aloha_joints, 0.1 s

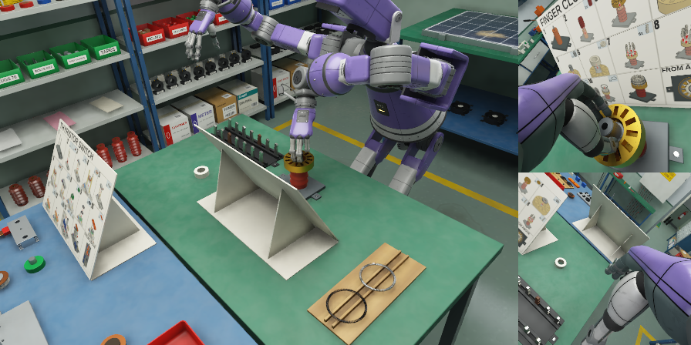R joints 140 83 -64 88 96 -97 -6, 445 -466 337, 0 0 -100, 97 25 0, 96, tips 15 -12 123, 21 106 124, 4 106 125, -13 107 122. L joints 148 11 -110 114 82 -94 136, 461 6 130, -1 0 -100, -80 -60 0, 33, tips 15 -23 124, 24 -71 125, 6 -71 125, -10 -40 66. Torso joints 338. Base. Camera 1175 740 794, -49 -65 -58, -76 64 -7
[2.590, 0.190, -1.921, 1.993, 1.439, -1.637, 2.382, 0.35, 0.015, -0.023, 0.124, 0.024, -0.071, 0.125, 0.006, -0.071, 0.125, -0.010, -0.040, 0.066, 2.446, 1.450, -1.113, 1.539, 1.677, -1.695, -0.108, 1.00, 0.015, -0.012, 0.123, 0.021, 0.106, 0.124, 0.004, 0.106, 0.125, -0.013, 0.107, 0.122, 0.338, 0.000, 0.000, 0.000]

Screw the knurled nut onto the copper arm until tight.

[2.574, 0.064, -1.943, 1.760, 1.702, -1.771, 2.700, 0.35, 0.016, -0.022, 0.124, 0.024, -0.072, 0.125, 0.006, -0.071, 0.125, -0.010, -0.040, 0.066, 2.446, 1.450, -1.112, 1.538, 1.678, -1.696, -0.108, 1.00, 0.015, -0.012, 0.123, 0.021, 0.106, 0.124, 0.004, 0.106, 0.125, -0.013, 0.107, 0.122, 0.338, 0.000, 0.000, 0.000]
